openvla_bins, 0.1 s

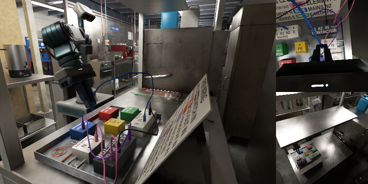R -154 35 478, 39 91 12, -41 29 -86, 11. Base. Camera 356, 1 -96 -28

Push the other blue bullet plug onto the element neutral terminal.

126 143 122 122 129 121 0 128 128 128
